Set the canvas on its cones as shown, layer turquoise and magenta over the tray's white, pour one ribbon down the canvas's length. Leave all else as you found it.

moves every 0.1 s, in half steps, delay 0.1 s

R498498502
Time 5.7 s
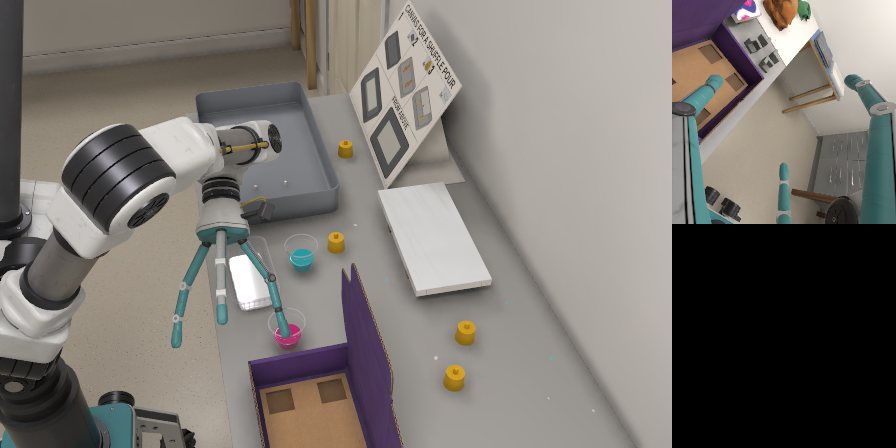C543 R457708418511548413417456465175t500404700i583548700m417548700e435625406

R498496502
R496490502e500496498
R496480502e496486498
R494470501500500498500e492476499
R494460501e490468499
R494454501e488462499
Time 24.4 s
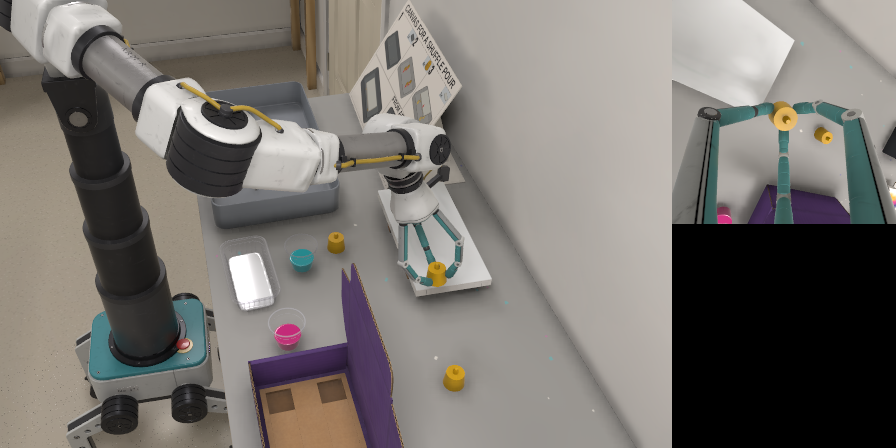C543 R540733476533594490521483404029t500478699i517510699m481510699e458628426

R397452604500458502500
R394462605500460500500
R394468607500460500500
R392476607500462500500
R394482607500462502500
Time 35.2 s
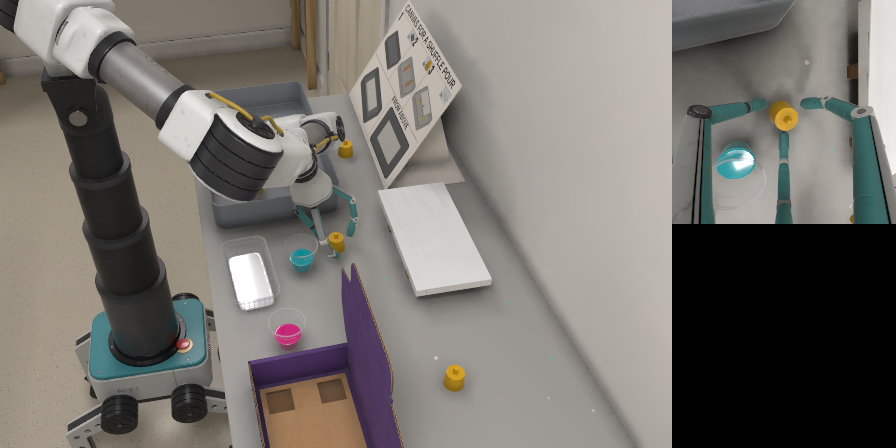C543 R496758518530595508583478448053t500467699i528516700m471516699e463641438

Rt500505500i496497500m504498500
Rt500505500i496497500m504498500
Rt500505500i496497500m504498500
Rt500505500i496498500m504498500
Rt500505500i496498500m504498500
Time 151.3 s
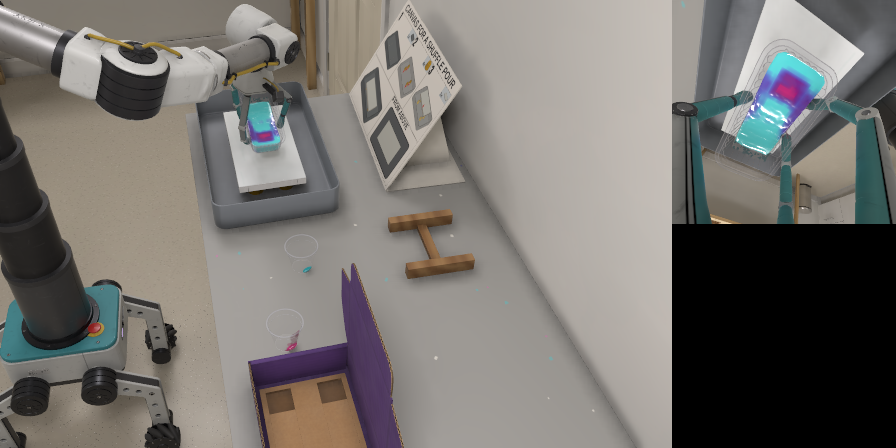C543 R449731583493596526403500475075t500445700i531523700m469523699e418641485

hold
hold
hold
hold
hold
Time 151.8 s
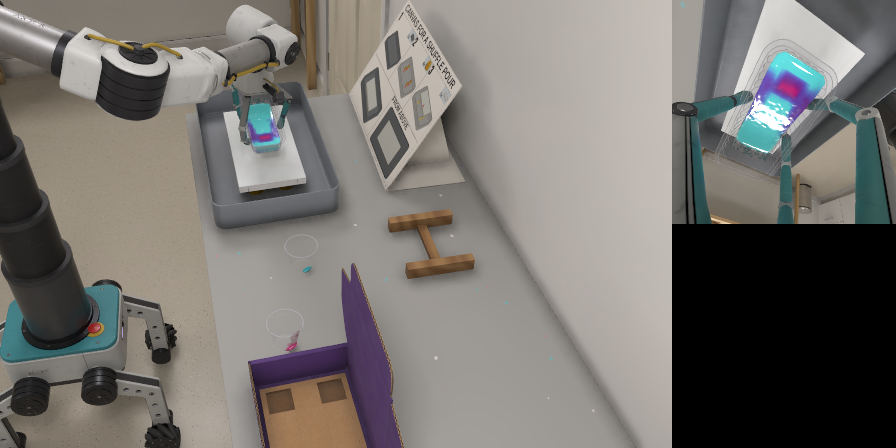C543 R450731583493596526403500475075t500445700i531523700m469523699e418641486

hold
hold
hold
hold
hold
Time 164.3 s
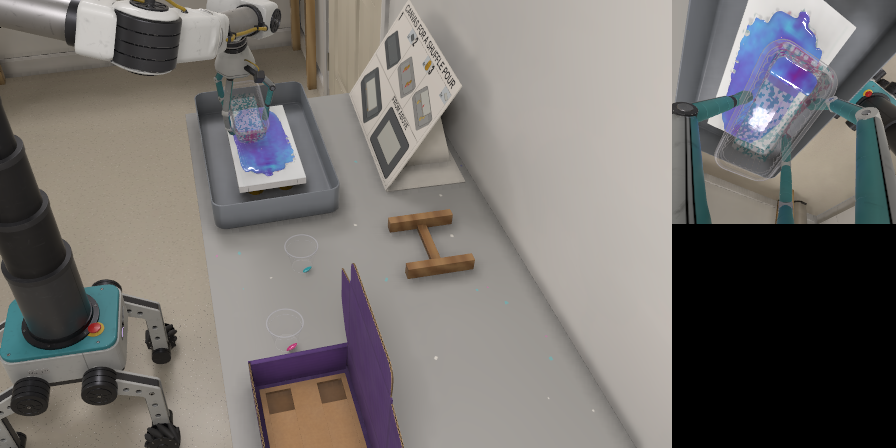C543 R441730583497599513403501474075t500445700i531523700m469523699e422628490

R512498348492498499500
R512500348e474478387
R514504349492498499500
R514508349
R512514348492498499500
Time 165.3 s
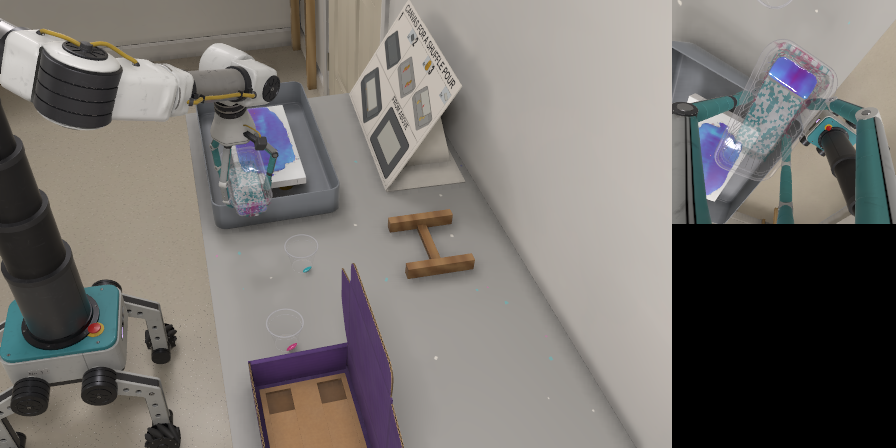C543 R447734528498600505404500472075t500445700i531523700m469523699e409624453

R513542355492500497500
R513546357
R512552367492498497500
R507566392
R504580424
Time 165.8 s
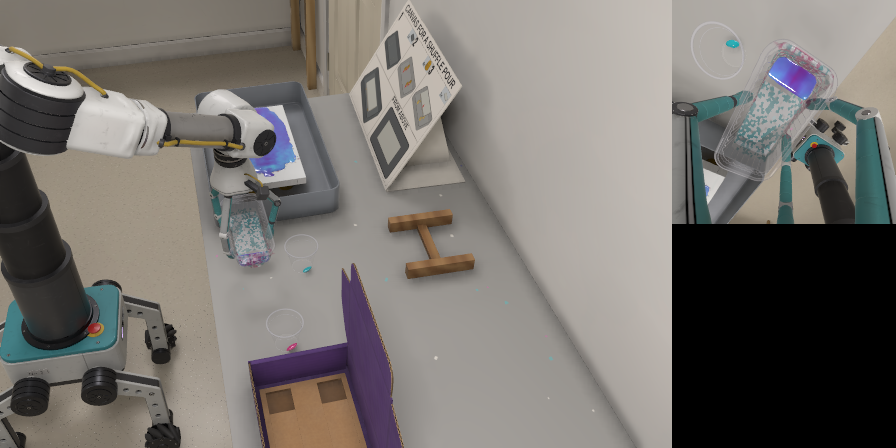C543 R450744497499600501404499471075t500445700i531523700m469523699e399625439

R500582458
R500574480
R499550494
hold
hold
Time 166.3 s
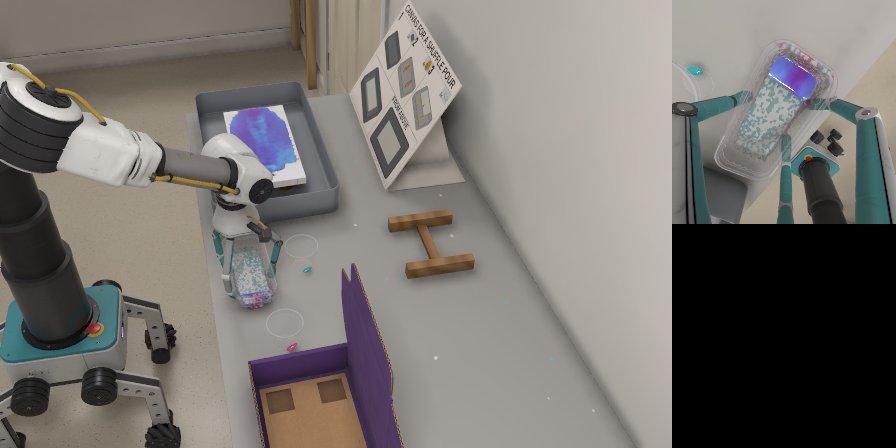C543 R450758489499600500404499471075t500445700i531523700m469523699e399631441

hold
hold
hold
hold
hold
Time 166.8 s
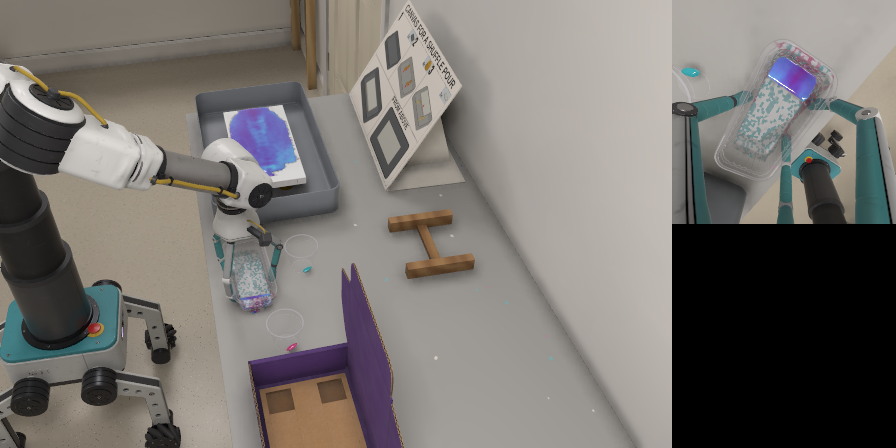C543 R450759489500600500404499471075t500445700i531523700m469523699e399632441

Rt500505500i500497500m499497500
Rt500502500i500499500m500499500
Rt500499500i501500500m499500500
Rt500499500i501500500m499500500
Rt500499500i502500500m498501500
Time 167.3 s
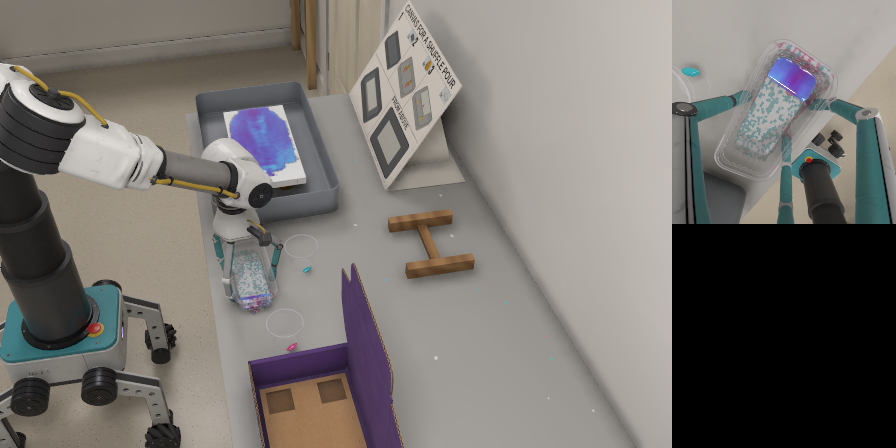C543 R450759489500600500404499471077t500444700i531524700m468523699e399632441

Rt500499500i503501500m497501500
Rt500497500i506502500m494502500
Rt500491500i518506500m482506500
Rt500484500i527510499m473510499
Rt500482500i522509500m478509500
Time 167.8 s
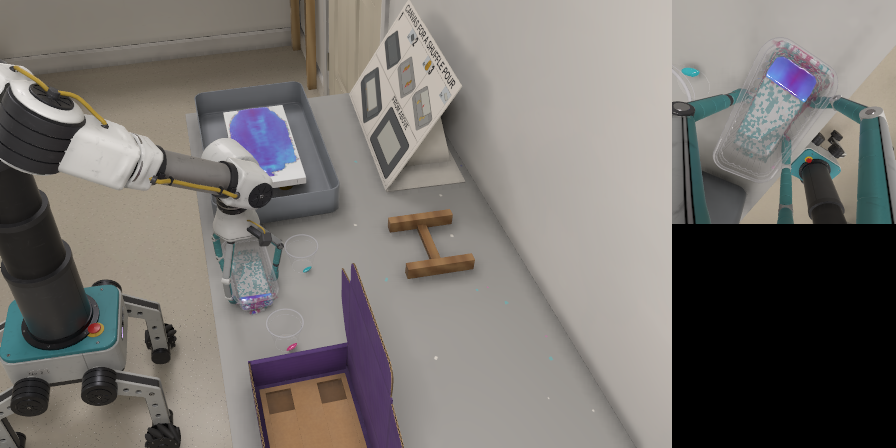C543 R450759489500600500404499471092t500438700i539527700m460526700e399632441

Rt500484500i516508500m484508500
Rt500486500i512507500m488507500
Rt500485500i513507500m487508500
Rt500491500
Rt500498500
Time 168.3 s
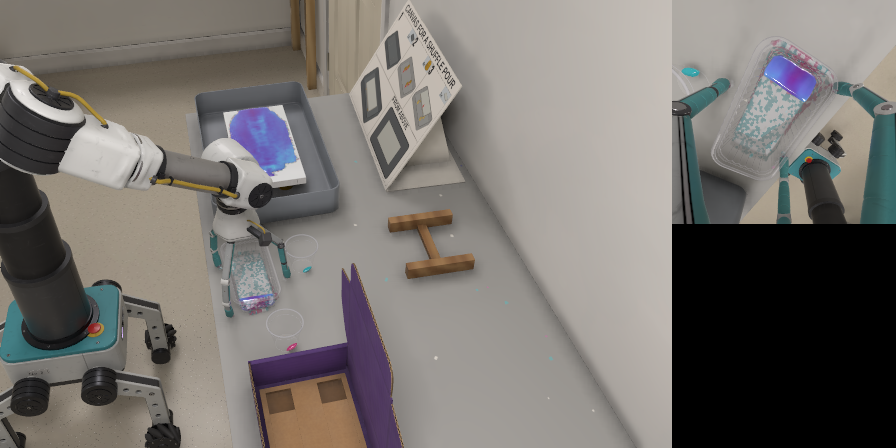C543 R450759489500600500404499471155t500410700i570541700m430541699e399632441

R494498501t500503500m499500500
R490496501t500504500
R490480499t500504500
R492456499t500504500
R494426501500500498500
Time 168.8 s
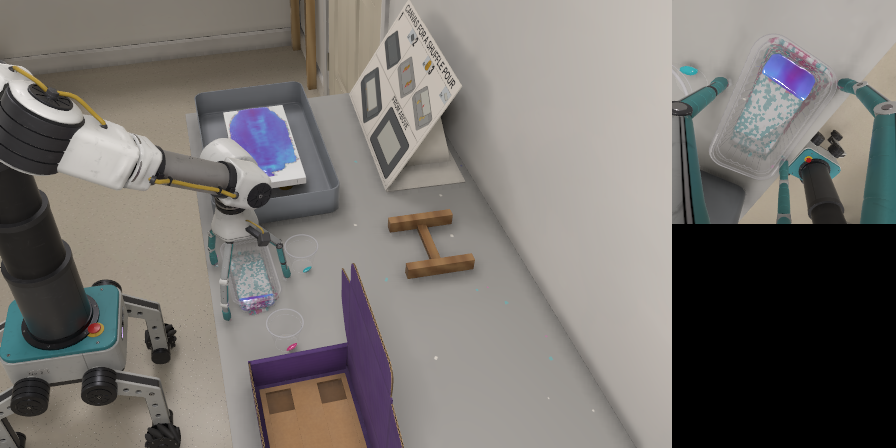C543 R449758489500600500404499471161t500412700i575543700m425543699e398630440

R490404503e481450466
R476390503499500492500
R455384505497500486500
R431384509497500476500
R412386511497500470500
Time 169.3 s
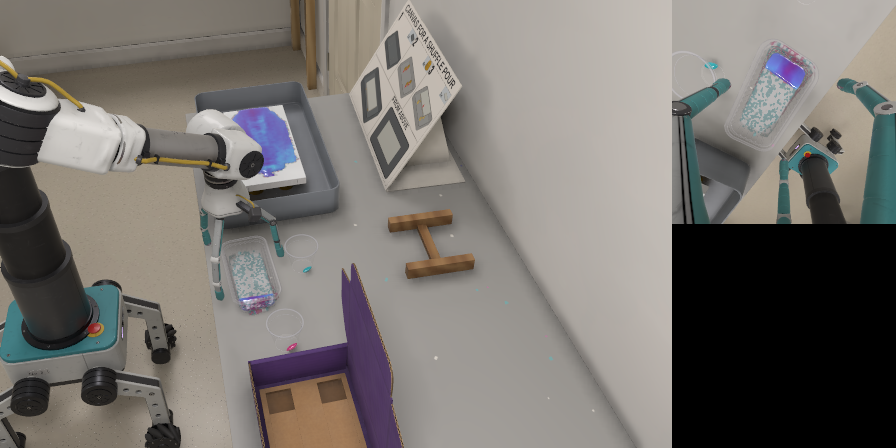C543 R447742489503600499404503471160t500414700i575543700m425543699e394622433

R404392512498500466500
R404398512498500466500
R416414511497500472500
R433430509496500477500
R455454507497500486500
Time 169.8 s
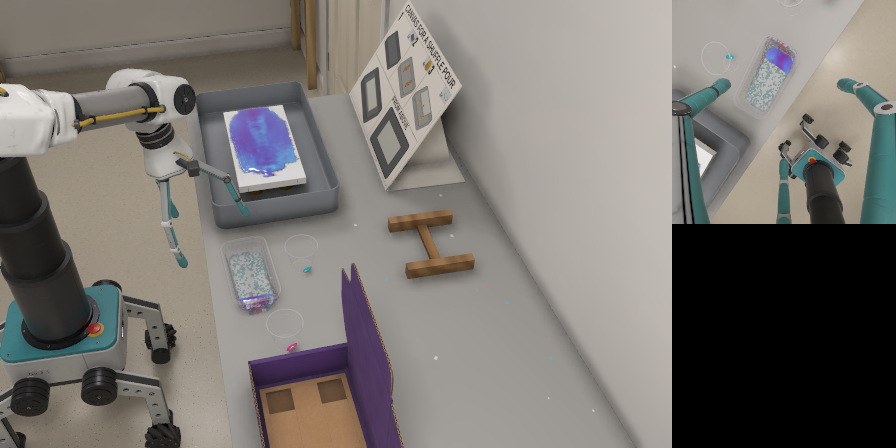C543 R432722491524597498407523470160t500414700i575543700m425543699e378614420

hold
R488488503
hold
hold
hold
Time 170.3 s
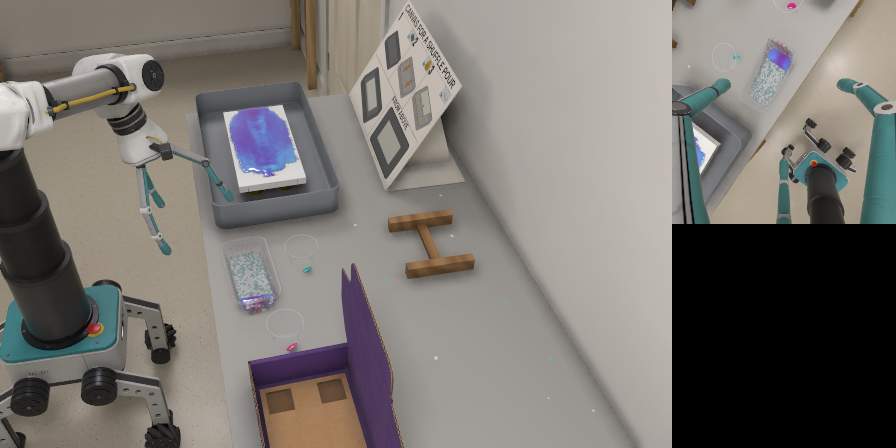C543 R427716491530595497409528470160t500414700i575543700m425543699e374613418

hold
hold
hold
hold
hold
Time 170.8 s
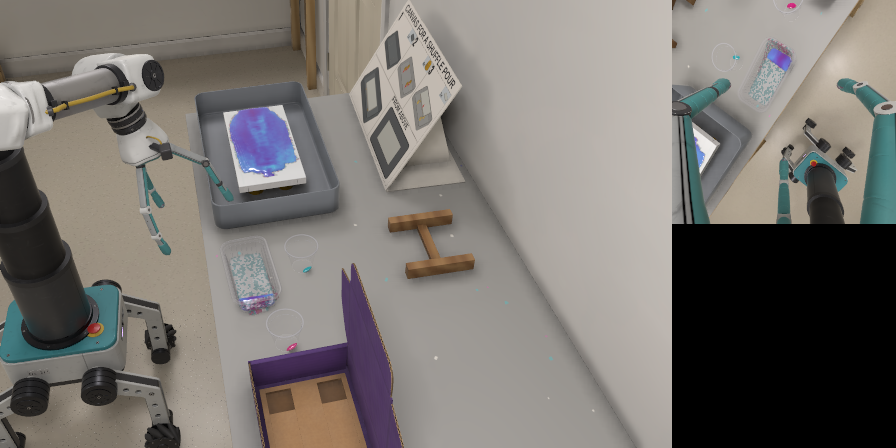C543 R427716491530595497409528470160t500414700i575543700m425543699e374613418

hold
hold
hold
hold
hold
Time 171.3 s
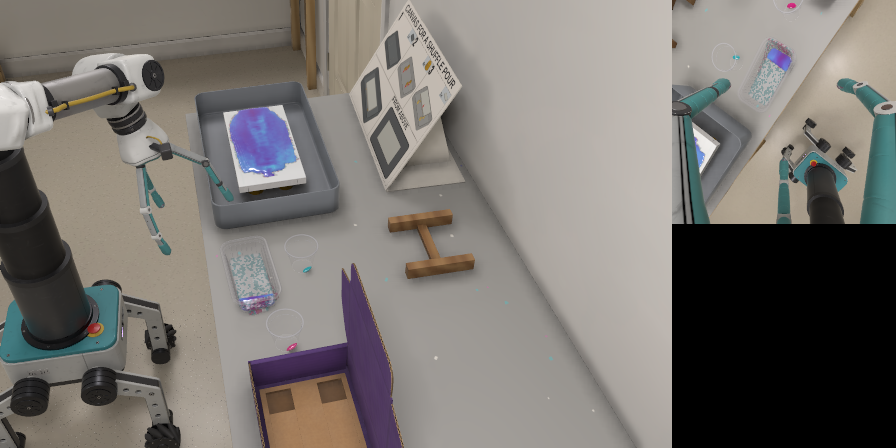C543 R427716491530595497409528470160t500414700i575543700m425543699e374613418

hold
hold
hold
hold
hold
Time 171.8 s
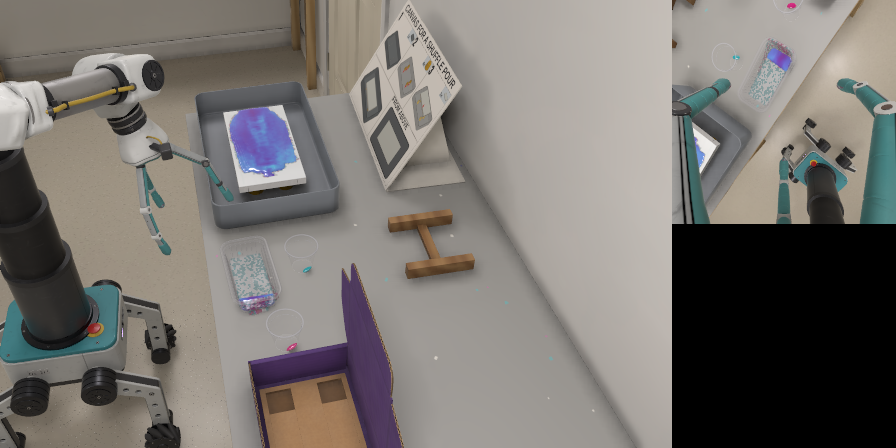C543 R427716491530595497409528470160t500414700i575543700m425543699e374613418

done
